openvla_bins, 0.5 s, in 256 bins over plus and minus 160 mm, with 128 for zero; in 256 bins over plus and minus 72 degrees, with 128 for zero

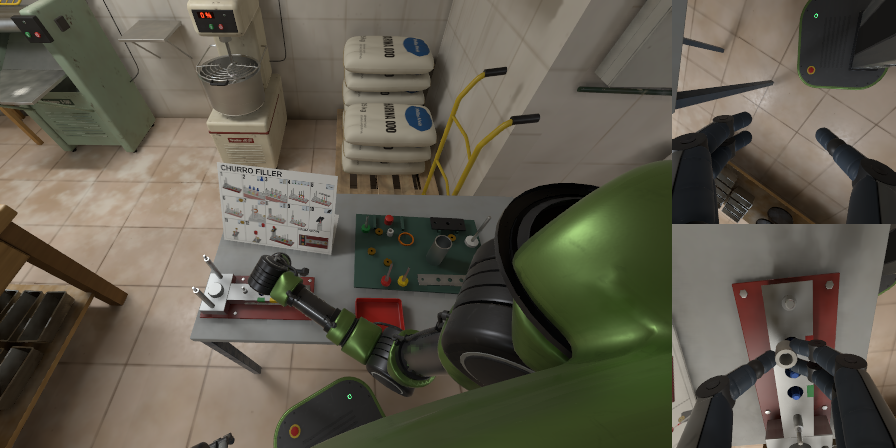R -161 198 890, 0 59 80, -3 80 -59, 11, tips 0 -15 143, 12 14 145, -12 13 145. L -241 552 636, -11 36 93, 38 88 -29, 70, tips 0 44 145, 12 -43 147, -12 -43 147. Base. Head -28 54. Camera 1736, 0 -58 -81

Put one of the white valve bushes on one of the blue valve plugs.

75 128 122 128 128 128 0 128 128 128 128 128 128 128 128 128 128 128 128 128 128 128 142 128 128 128 128 128 128 128 128 128 128 128 128 128 128
